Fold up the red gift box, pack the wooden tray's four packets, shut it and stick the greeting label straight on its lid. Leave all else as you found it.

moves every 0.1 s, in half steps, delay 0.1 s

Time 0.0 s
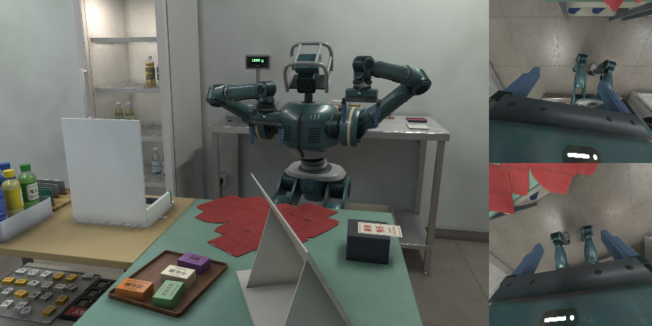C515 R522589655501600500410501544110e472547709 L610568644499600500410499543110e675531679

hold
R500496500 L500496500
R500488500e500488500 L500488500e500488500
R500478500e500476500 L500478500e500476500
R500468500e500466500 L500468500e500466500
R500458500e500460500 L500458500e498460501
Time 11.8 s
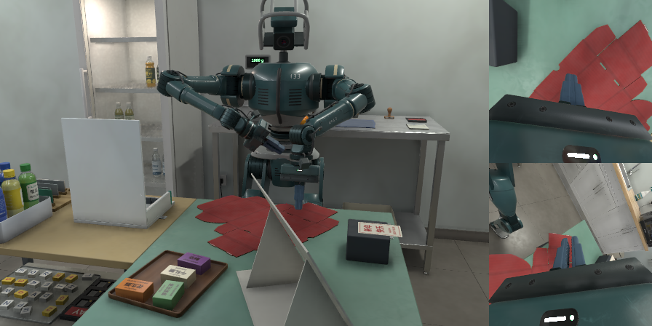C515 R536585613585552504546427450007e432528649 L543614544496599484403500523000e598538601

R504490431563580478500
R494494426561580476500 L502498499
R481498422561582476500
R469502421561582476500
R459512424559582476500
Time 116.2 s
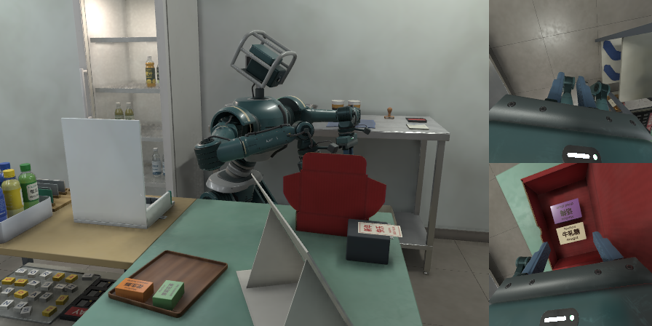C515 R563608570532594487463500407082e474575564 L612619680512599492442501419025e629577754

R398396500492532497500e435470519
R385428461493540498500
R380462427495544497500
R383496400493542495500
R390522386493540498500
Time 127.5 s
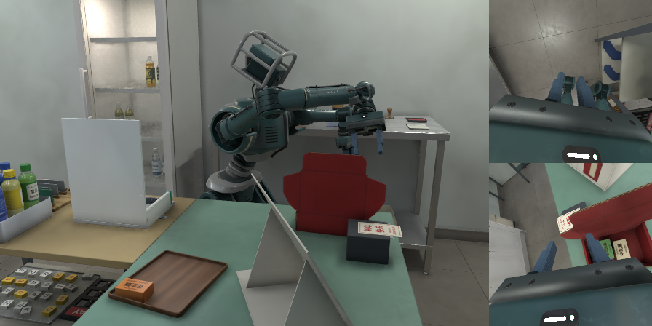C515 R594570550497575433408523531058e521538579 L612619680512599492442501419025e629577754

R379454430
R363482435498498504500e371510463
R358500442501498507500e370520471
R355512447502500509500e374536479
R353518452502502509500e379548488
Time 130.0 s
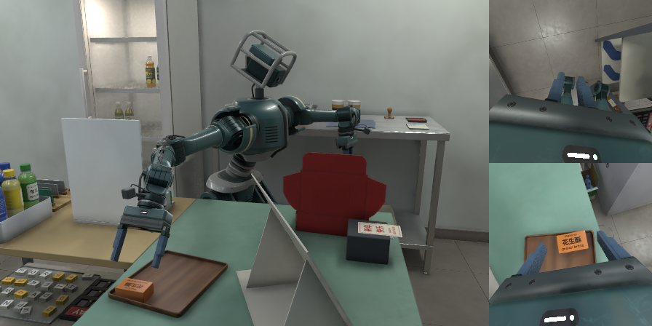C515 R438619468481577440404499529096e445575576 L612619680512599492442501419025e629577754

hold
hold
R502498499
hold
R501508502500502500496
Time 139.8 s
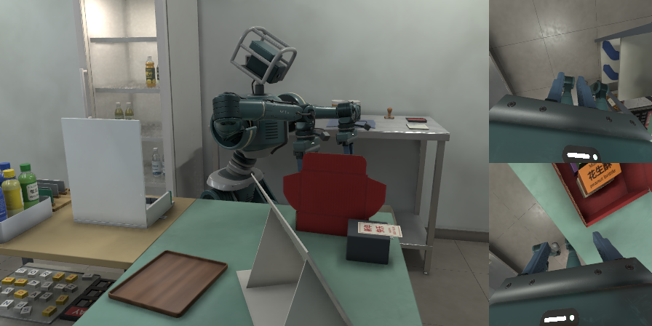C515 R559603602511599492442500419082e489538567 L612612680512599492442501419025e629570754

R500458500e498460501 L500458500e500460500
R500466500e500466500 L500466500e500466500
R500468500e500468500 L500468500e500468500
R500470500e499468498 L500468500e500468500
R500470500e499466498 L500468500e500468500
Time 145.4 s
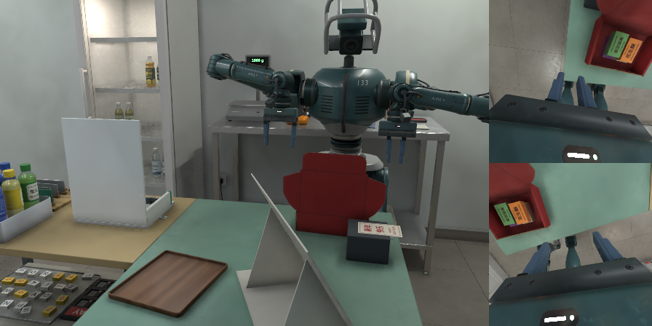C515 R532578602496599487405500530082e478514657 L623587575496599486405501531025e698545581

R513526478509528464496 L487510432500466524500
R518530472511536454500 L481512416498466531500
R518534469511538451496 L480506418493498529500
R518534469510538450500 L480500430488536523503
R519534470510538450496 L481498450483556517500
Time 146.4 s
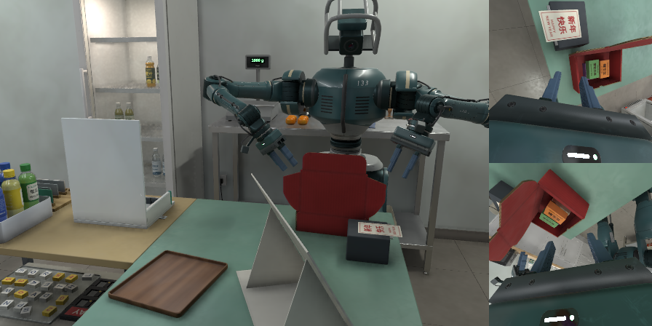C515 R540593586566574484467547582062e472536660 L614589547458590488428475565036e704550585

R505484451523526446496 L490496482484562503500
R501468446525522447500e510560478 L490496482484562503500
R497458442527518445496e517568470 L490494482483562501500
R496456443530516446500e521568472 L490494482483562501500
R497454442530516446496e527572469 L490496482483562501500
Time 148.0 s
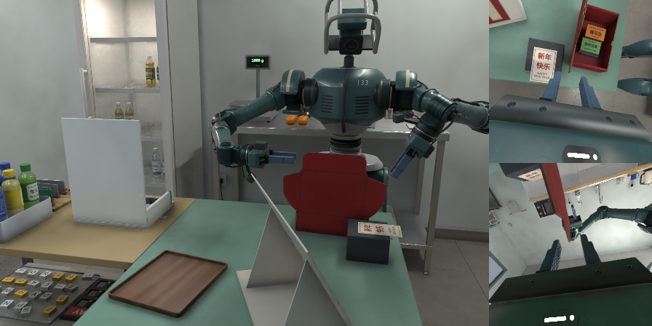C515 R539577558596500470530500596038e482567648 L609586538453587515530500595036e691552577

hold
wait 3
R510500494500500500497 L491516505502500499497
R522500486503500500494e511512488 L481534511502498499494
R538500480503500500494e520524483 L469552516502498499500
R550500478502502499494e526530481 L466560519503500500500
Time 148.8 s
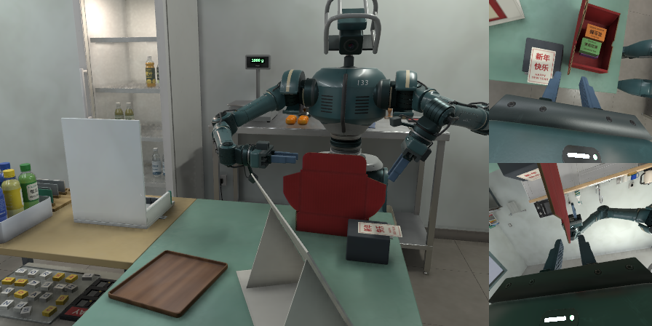C515 R541577557596500470530499596029e483569647 L607589539454587515529499596036e690553577

R545500482502500499494e524528485 L472552513
R533500490500500500494e518522490 L481536506500500500500
R519500494500500500496e510512497 L490518503500500500494
hold
L500500500500500500494
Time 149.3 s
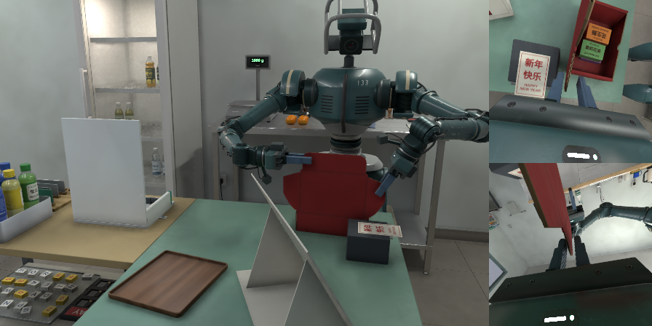C515 R551577553595500470530498595016e488575643 L600601542454587516529498596024e686558576

R499500498500500500494 L500500500
L500500500500500500494
R500500500500500500497
L500500500500500500496
R500500500500500500497
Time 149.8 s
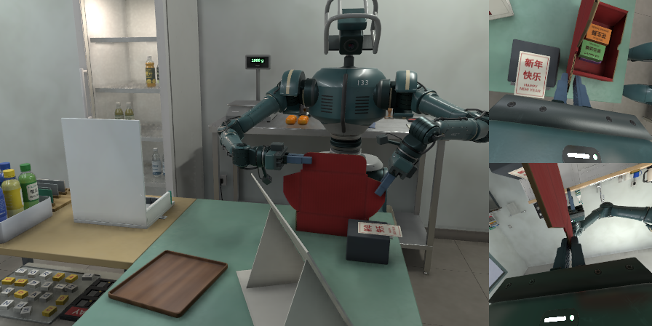C515 R551577553595500470530498595004e488575643 L600601542454587516529498596012e686558576

L500500500500500500497
hold
hold
hold
R497500500500502500504
L501500502500500500504
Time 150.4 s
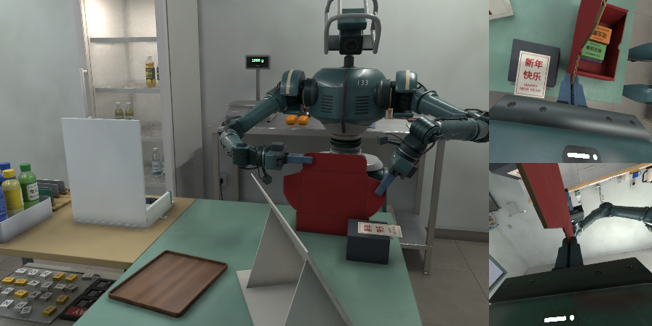C515 R552577553596500471529498596003e488575643 L600601542454587516529498596002e686558576

hold
R499500498
hold
hold
R501500504484502506500e505518509 L500500500497502500500
R503500510465502511500e513536515 L501500502
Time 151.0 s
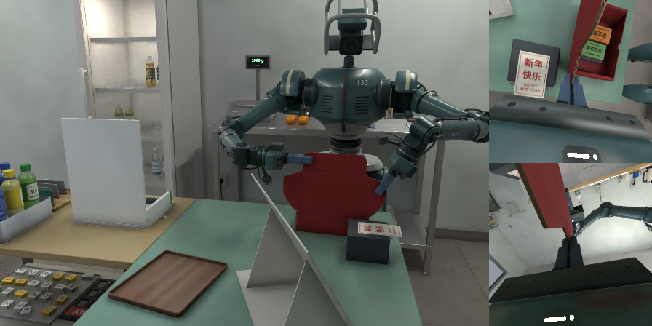C515 R552577553596500470530499596003e488575643 L600601542454587516529498596002e686558576

R505502515445500516500e516538518 L501500502497500500500
R506506519432500519500 L501500502497500500500
R506510519426502521500
R506512519422502522500
R506516516422502522500
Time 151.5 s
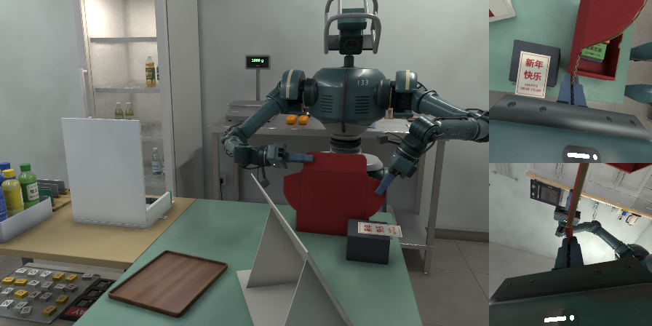C515 R553579558595500470525556579003e492584648 L600601542453587514529500596002e687558577

R503518513424500522504
R503520510424500522500e513522512
R504522507422502522500e513522512
R502522506422502522500
R501522502424500522500
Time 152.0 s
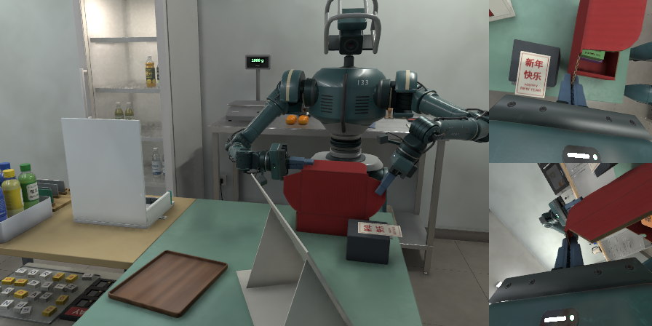C515 R554584561595500470506598520003e495590652 L601601542453587514529500596002e687558577

R502522499424500522500
R502522496423502524500
R499520493423502524500
R498520488423500524500e519512492
R498518486423500524500e518508487
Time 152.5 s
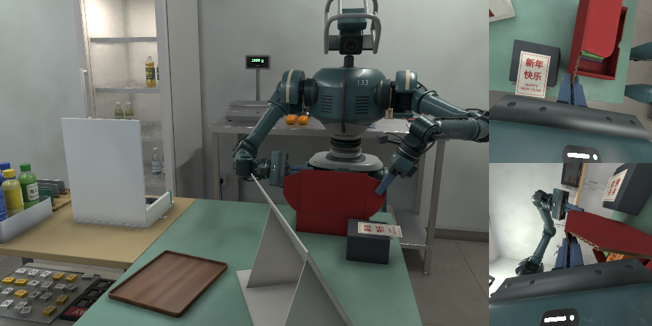C515 R554590561595500470485586452003e502597652 L601601542453587514529500596002e687558577

R497514487430502520500e518508490
R499504496471502509500
R503496503515500495500
R503488510546500487500
R505482515565500481500
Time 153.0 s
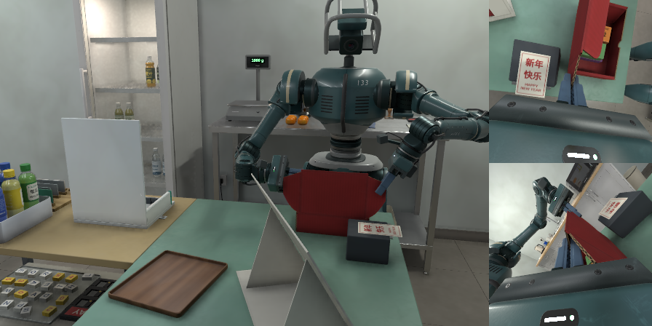C515 R553592559595500470478571433003e504598650 L601601542454587514529500596002e687558577

R506478513574498476500
R505478509574498476500
R504478505574498476500e476480502
R503478503573500477510
R501482502557500483507
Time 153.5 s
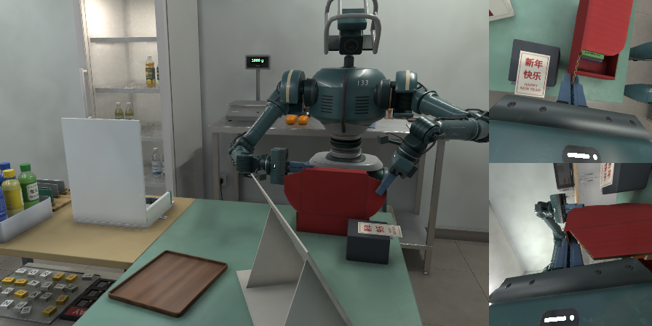C515 R554586562595500470498600495003e498594653 L601601542453587515529500596002e687558577

R500488500538498489508
R499496498520498493500
hold
hold
R497498503500500500504
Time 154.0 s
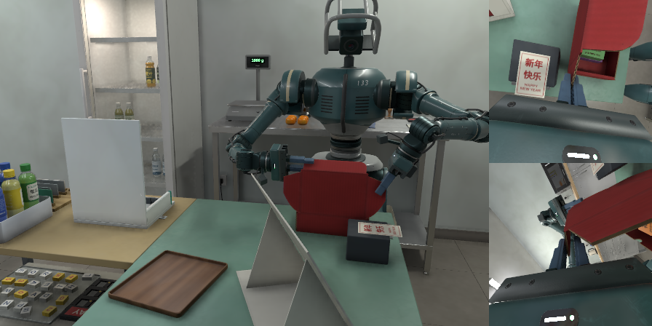C515 R554584562595500470506598520016e496592652 L601601542454587514529500596002e687558577

R482500507
R464500510497500503507
R445498513487496516500
R434492515476490531503
R440488509467486544500
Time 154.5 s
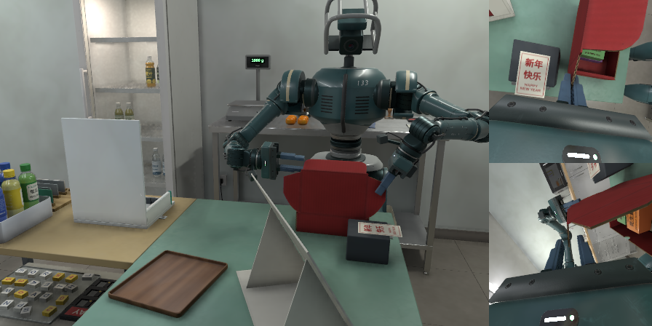C515 R545583564596506472497599514030e493590654 L601601542454587514529500596002e687558577

R454488505459482554503
R462488501456480556500e473444478
R463488500456478556500
R469494498457474555500
R478500495458470552503
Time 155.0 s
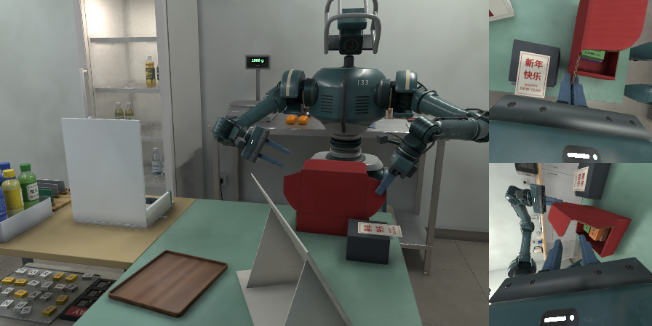C515 R532580565585549480447578467033e485574648 L601601542454587514529500596002e687558577

R486506493458464549500
R491512492461458547500
R497516490463454542500
R501520489463452542500
R504524489464450541500
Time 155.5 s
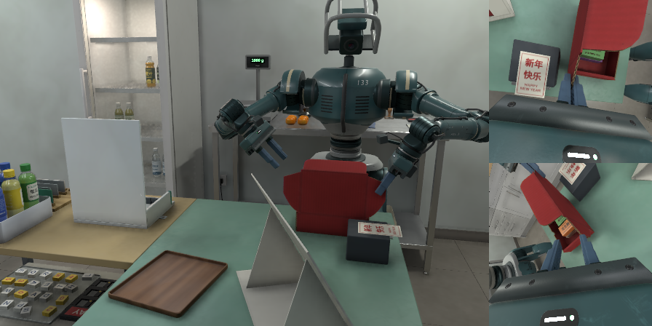C515 R530583563566573485443537426036e486568642 L601601542454587514529500596002e687558577

R504522489466450540500
R503518492472460532500
R502514493480472523500
R502506496489486512500
hold
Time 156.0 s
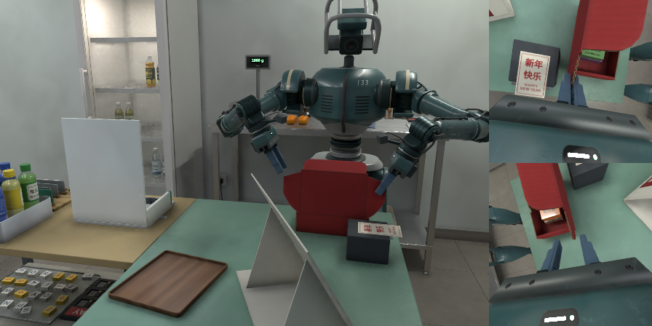C515 R531588560547587485469501405036e488566637 L601601542454587514529500596002e687558577

R500500500500500500500
hold
R500502500500500500496
R506514500
R513526500500502500494
R520540499
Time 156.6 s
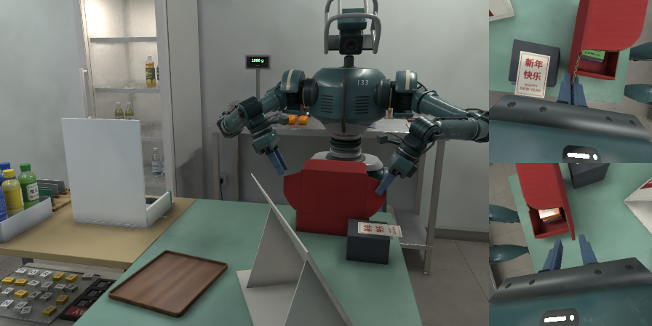C515 R531590560546588485470500405028e488566637 L601601542454587514529500596002e687558577

R524546498500502500494
R521540497e506512500
R516528497500500500495
R507514496
hold
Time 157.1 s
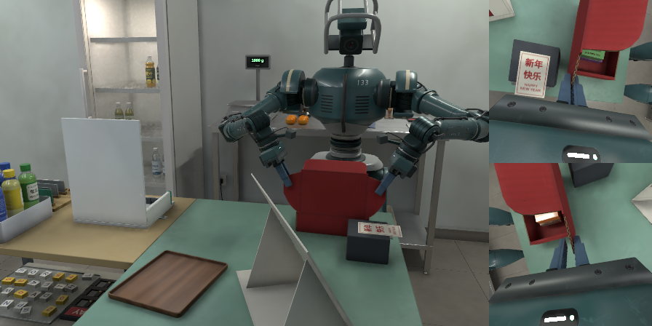C515 R537600560546588485469500405015e490570637 L601601542454587514529500596002e687558577

hold
R500500500500500500495
hold
R500500500500500500497
hold
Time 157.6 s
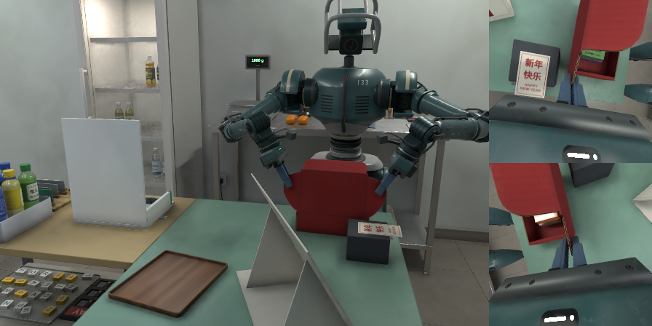C515 R537600559546588485469500405004e490570637 L600601542454587514529500596002e687558577

R500500500500500500497
hold
hold
R501500502502500499504
hold
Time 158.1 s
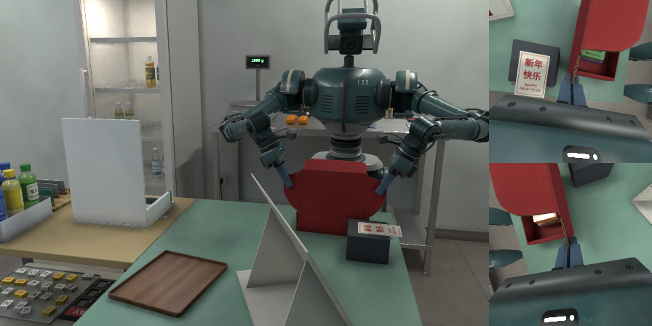C515 R537600559546588484469499405003e490570637 L601601542454587515529499596002e687558577

hold
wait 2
R501500504502512499500 L500500506498486501500
R504500507502524499500 L499500508498470501500
R506500510502538499500 L500500513500454500500
R509500511502550499500 L500500516501444502500
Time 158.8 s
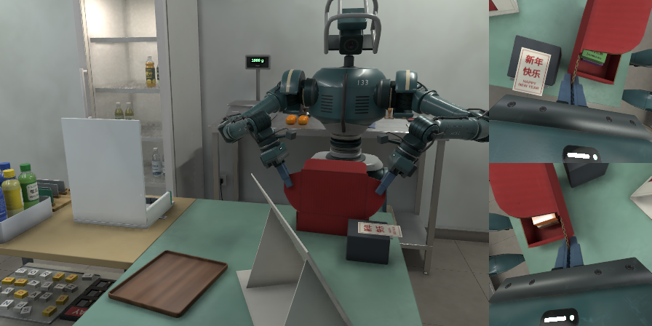C515 R537600560544588480460499408003e489571639 L601601543452587509518500598002e690558578

R510500512502556499500 L498500520501438502500
R512500511503560500500 L496498520501436502500
R513500510503562500500 L494498518501436502500
R515502511500564500500 L492500518501438502500
R516502510498564501500 L489500518498438501500
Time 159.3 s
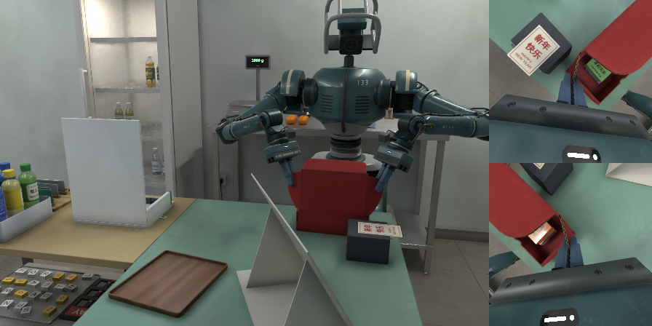C515 R540600563526587459416500446003e487575646 L600601548457588478455500589002e695559581

R518502508497564500500 L487500516497436503500
R519502507497564500500 L486502515497438503500e456510480
R519502507494562500500 L486502515497438505500
R521504506489560499500 L486504517492438506500
R521506509482558500500 L487508519485442510500
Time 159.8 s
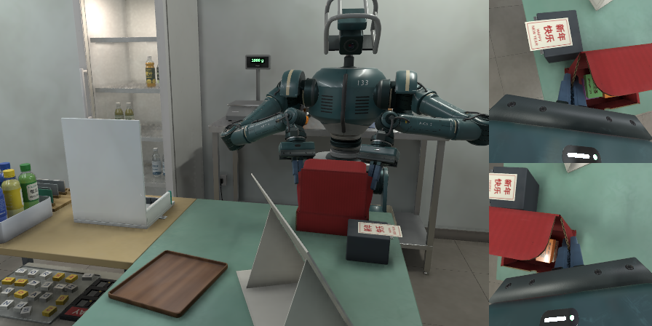C515 R545600566497585448400499504003e495581640 L597601552476585453412501547002e683563577

R517514517469544503500 L492516525472458513500
R515520524457526508500 L498522528460476515500
R512526529449512512500e495534546 L503530531453488516500
R510532531446502514500e488530557 L506534532448496516500e500546521
R508536528445496518500e489530564 L509538529445504513500e502542524
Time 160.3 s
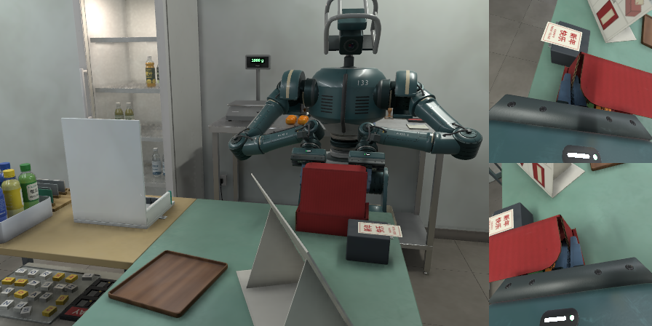C515 R549604571475563427406502533003e498589645 L596605558483563424402498520002e678573579

R505536525446494520500e494526558 L509540526445508510500e501542526
R504530517457492518500 L507534520454508505500e496534520
R502520512470494515500 L503526513467506502500
R502510506484496509500 L501514507483504499500
hold
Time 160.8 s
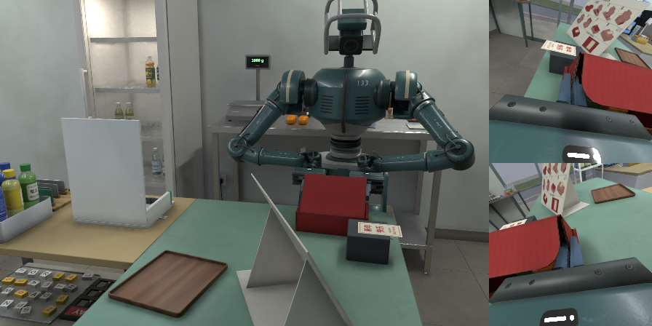C515 R550613577473522406404500528003e496595658 L598614564475521406403500526002e678583584

hold
hold
L499502498502500499510
L500502500502500499517
L502504499
L505502496500500500513
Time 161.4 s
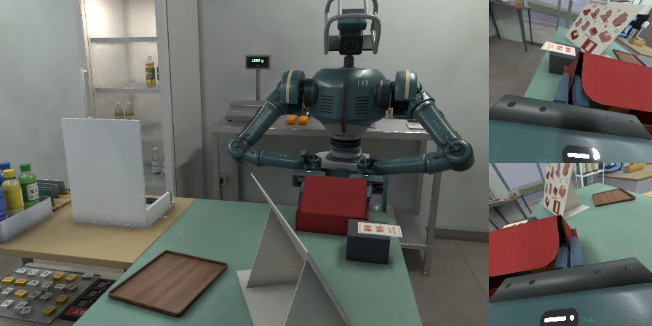C515 R550614577474520406404499527003e497595658 L599615565474519405404501527017e678584585

L505502496
hold
L502502499
L503500503
L505500515
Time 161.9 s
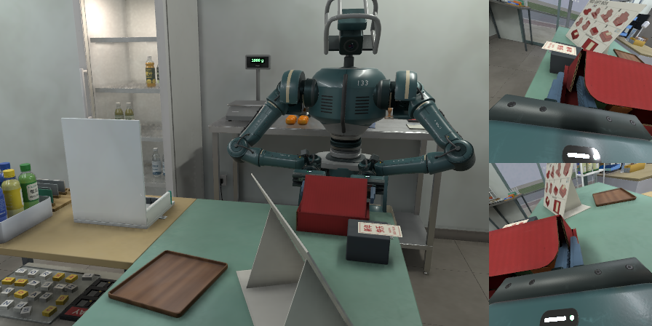C515 R550614577474520406404499527003e496595658 L599615564474519405404501526026e678583585

L508500528503500500500
L514500544507500499500
L521498553509504498500e524518525
L542498537515516495500
L562498511523524496503
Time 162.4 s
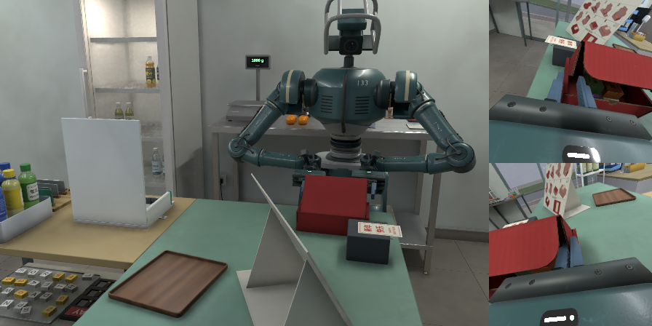C515 R550613577474520406404499527003e496595658 L604615575471525408405500530026e681587588

L561496476537516503500
L546496453550504510504
L525492447559496513500e562404508
L508488451560492512512
L495476457555496506500
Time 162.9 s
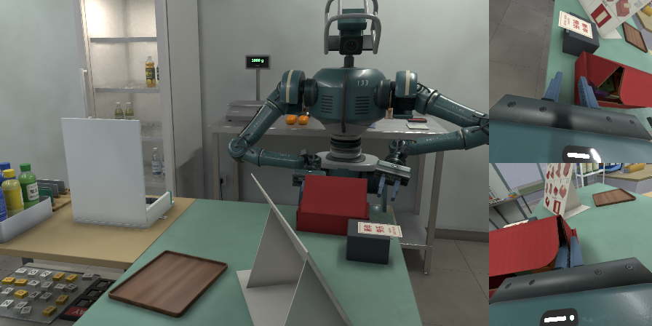C515 R550613577473520406404499527003e496595658 L616613566462558428408479532035e707563592

L490464464550502500500
L487456469546506495515
L477452473542514493500
L462452474539522493520
L436470481530536501500
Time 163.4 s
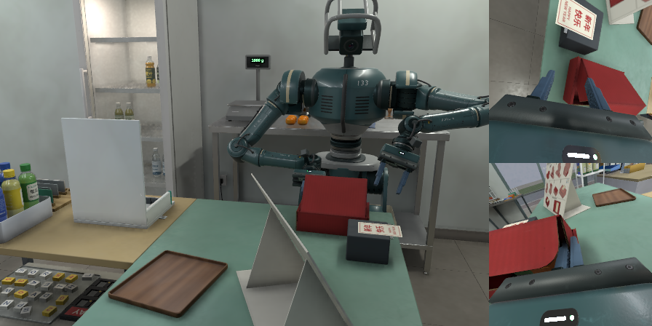C515 R550613577473520406404499527003e496595658 L611602556460583462409469527063e708547588

L410496487520552512516
L396516492508560519500
L391526496502560524513e431530462
L391532499501560526500
L397536499500558524504
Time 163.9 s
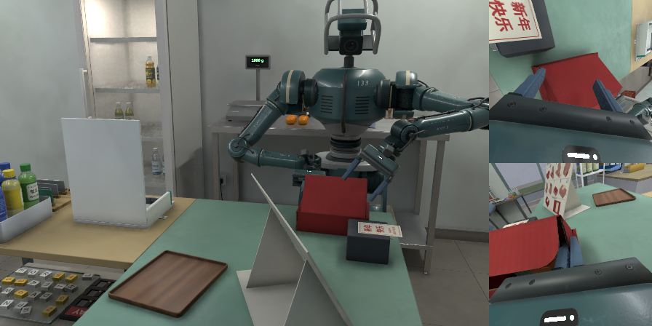C515 R550613577473520406404499527003e496595658 L585603553438579499438452562093e691548577

L426542506500544518500
L462548514501524510500
L487544516498510504500
L498530513
L502518509
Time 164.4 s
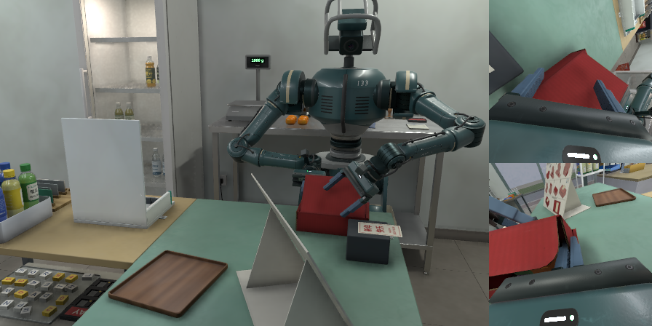C515 R550613577473520406404499527003e496595658 L571613555431571518464446576095e676561573

hold
hold
hold
R500500500498500501510
R497500500498500501517
R496502501
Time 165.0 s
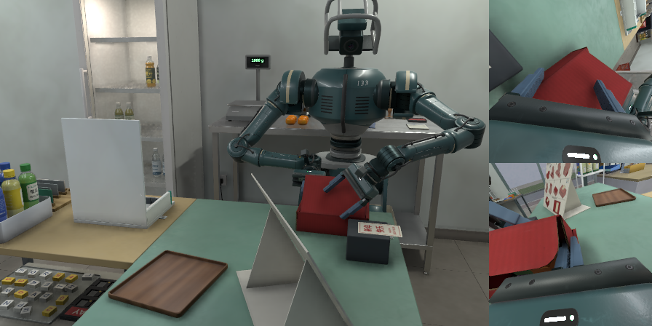C515 R550613577473519406404498527007e496595658 L571615555431571518464446576095e677562574

R496504501500500500511
hold
R498502501
R498500501
R500500503
R502500512502500499500
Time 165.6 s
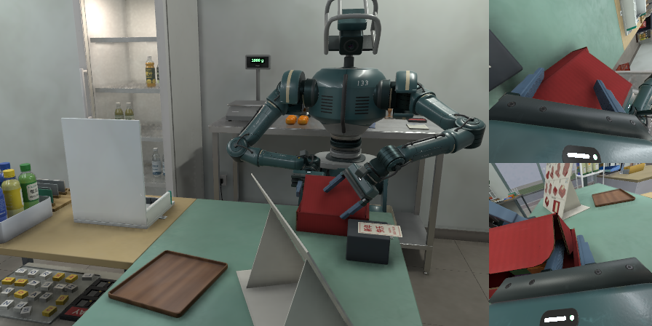C515 R549614577473519406404498527027e496595659 L571615555431571518464446576095e677562574

R506500526503500497500
R511498543505500496500
R514500554507494496500
R510502555519472497500e452458536
R496504551531454497500e416412543
